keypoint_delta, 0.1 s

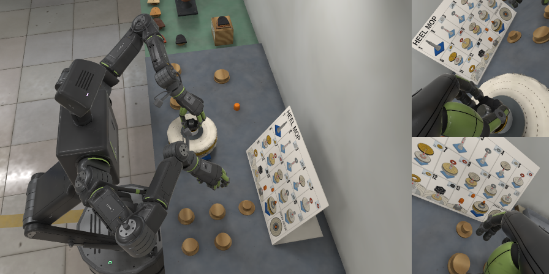R -5 1209 702, 3 100 2, 99 -2 -12, 62, tips 15 8 124, 24 85 125, 6 85 125, -10 41 66, -21 39 59. L -77 1211 974, 1 100 1, -91 1 41, 16, tips 52 -35 117, 23 -73 126, 3 -59 124, -10 -43 56, -22 -42 51. Base. Camera 2182, -2 80 60, 100 2 0

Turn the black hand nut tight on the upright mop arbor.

R500500500495500500504500499t500500500i500500500m500500500r500500500l500500500 L498500497513501494479501499t471470491i498530491m503515492r500500500l500500500 B500500500
